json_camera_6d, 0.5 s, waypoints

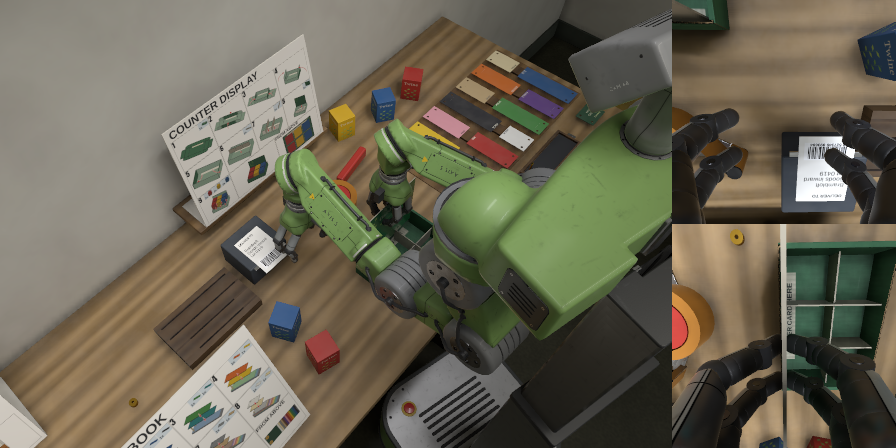R 122 -23 1358, 1 55 83, 75 54 -37, 0, tips 18 -5 146, 18 7 146, -18 7 146, -18 -6 146. L -76 39 1333, -1 56 83, -68 61 -42, 75, tips 18 46 146, 18 -46 146, -18 -45 146, -18 46 147. Base. Camera 1272, -1 -55 -84
{"right": {"position": [0.122, -0.023, 1.358], "rotation": [0.658, -0.632, 0.410, 0.753, 0.545, -0.368], "gripper": 0.000, "thumb": [0.018, -0.005, 0.146], "index": [0.018, 0.007, 0.146], "middle": [-0.018, 0.007, 0.146], "ring": [-0.018, -0.006, 0.146]}, "left": {"position": [-0.076, 0.039, 1.333], "rotation": [0.735, 0.564, -0.375, -0.678, 0.606, -0.416], "gripper": 0.075, "thumb": [0.018, 0.046, 0.146], "index": [0.018, -0.046, 0.146], "middle": [-0.018, -0.045, 0.146], "ring": [-0.018, 0.046, 0.147]}, "base": [0.000, 0.000, 0.000]}

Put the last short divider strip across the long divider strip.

{"right": {"position": [0.122, -0.011, 1.378], "rotation": [0.664, -0.628, 0.407, 0.748, 0.546, -0.377], "gripper": 0.000, "thumb": [0.018, -0.006, 0.147], "index": [0.018, 0.008, 0.146], "middle": [-0.018, 0.008, 0.146], "ring": [-0.018, -0.007, 0.146]}, "left": {"position": [-0.077, 0.039, 1.334], "rotation": [0.735, 0.564, -0.375, -0.678, 0.606, -0.417], "gripper": 0.076, "thumb": [0.018, 0.046, 0.146], "index": [0.018, -0.046, 0.146], "middle": [-0.018, -0.046, 0.146], "ring": [-0.018, 0.046, 0.147]}, "base": [0.000, 0.000, 0.000]}
